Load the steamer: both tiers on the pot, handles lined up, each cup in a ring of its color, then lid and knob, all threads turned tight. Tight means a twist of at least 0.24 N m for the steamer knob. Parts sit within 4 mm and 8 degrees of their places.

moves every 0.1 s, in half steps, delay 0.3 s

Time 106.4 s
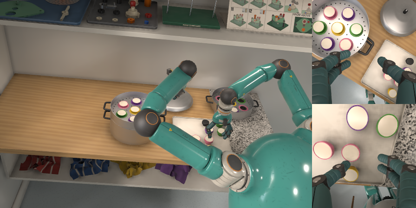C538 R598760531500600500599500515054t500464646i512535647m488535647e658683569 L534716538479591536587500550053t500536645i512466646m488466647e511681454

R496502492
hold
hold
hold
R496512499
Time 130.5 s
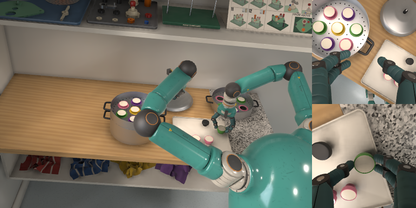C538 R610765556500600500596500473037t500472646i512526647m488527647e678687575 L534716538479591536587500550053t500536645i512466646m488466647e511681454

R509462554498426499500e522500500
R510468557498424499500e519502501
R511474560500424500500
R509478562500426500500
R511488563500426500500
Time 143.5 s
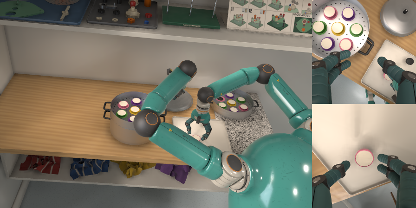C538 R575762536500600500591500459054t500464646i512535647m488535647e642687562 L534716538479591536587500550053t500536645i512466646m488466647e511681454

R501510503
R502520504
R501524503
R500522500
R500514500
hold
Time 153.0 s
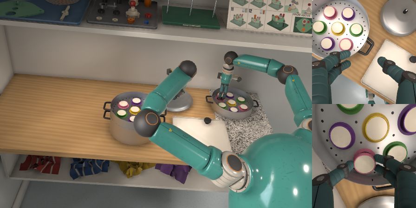C538 R619762623500600500482500402037t500473645i512527647m488527647e676694577 L534716538479591536587500550053t500536645i512466646m488466647e511681454

R500500500
hold
Rt500505499i500496499m500496499 L502500501t500496500i500504500m500504500
Rt500502500i500499500m500498500 L510504507t500488500i500512500m500512500
R500498500t500499500i500501500m500501500 L519510515t500488500m500512500
Rt500498500i500502500m500502500 L529516524t500498500i500501500m500501500
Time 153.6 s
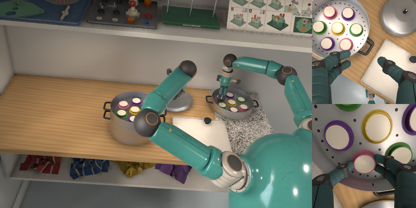C538 R619765623500600500482500402037t500473645i512527647m488527647e676696577 L534716538479591536587500550053t500536645i512466646m488466647e511681454

R500498500t500497500i500504500m500504500 L539520531t500495499i500504499m500504499
R500494500t500496500i500505500m500504500 L548526537t500499500i500500501m500501500
R500488500t500494500i500506500m500505500 L553528543t500495499i500504500m500504499
R502470501 L557530545t500494498i500504499m500505499
R506456502500496500500 L558532546t500500501i500501500m500500501e531496562
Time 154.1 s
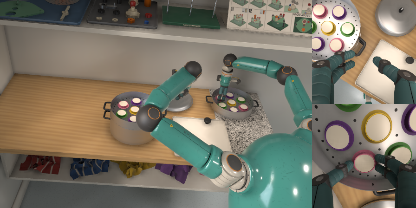C538 R619765623500600500482500402043t500470646i512530647m488530647e676695577 L541720544479591536587500550032t500525645i512475646m488475646e513681460

R515454503503480502500 L558530546t500498500i500502500m500502500
R523462501505462503500m500501500 L558528546t500501501i500501501m500500501
R532470502509448504500 L558530546t500498500i500502500m500502500
R537472503512436503500 L558530546t500501500i500501500m500500501
R538476504513434502500e559482491 L558530546
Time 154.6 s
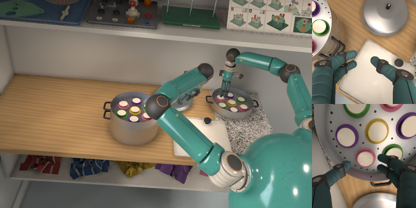C538 R621756623499600502492502400053t500465646i512534647m488534647e678692576 L557728557479591536587500550026t500521645i512478646m488478646e520681477

R538480504512436501500 L557530545
R538484504513438499500 L558530546m500500499
R538490504514440497500 L558530546
R543494504515438496500 L558530546
R544498506515434496500 L557530545
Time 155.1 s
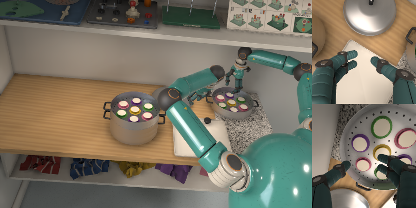C538 R631749624493599511547513413053t500464646i512535647m488535647e693687574 L572736569479591536587500550026t500522645i512479646m488479647e531684493

R544504506516432494500 L558530546
R547508505520432492500 L558530546
R547510505520432492500 L558530546
R544512506519432489500e553504478 L557530545
R543516504521432487500e549504477 L557530545
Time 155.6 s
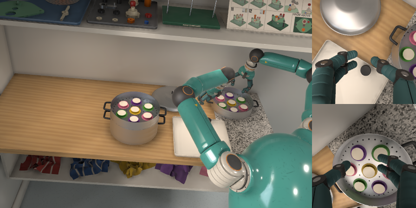C538 R642748625488597521588520458053t500464646i512535647m488535647e708688571 L588744582479591536587500550026t500522645i512479646m488479646e546689506

R541516503523434487500e550508476 L553526543
R541518503522438486500e547510476 L548524537
R538516504521444487500 L539518531
R529514503517454489500 L529514524
R521512502511468491500 L521512516
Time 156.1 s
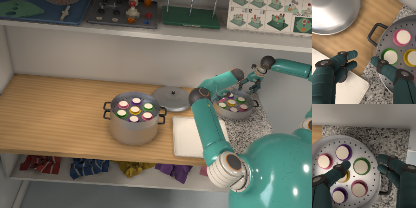C538 R654752627482593532597512521053t500464646i512535647m488535647e722691566 L603752594479591536587500550026t500522645i512479646m488479646e564696516

R509506501506484494500 L511506509
hold
R500500500 L500500500
hold
R500502500t500504500i500496500m500496500 L498502499t500501500m500499500
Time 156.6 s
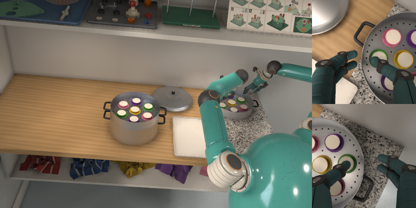C538 R659755627479591537587500550053t500464646i512535647m488535647e730692562 L608755598479591536587500550026t500522645i512479646m488479646e575699518

R496516502500498500500t500512500i500488500m500488500 L497516498502498501500t500497500i500502500m500502500
R493530503500496500500t500512500i500488500m500488500 L493530496t500499500i500501500m500501500
R495534504t500505500i500496500m500496500 L495534497500498500500t500498500i500502500m500502500
R499526502t500505499i500496499m500496499 L497528501t500500501i500499500m500500501
R500514500t500504500i500496500m500496500 L500514500i500499500
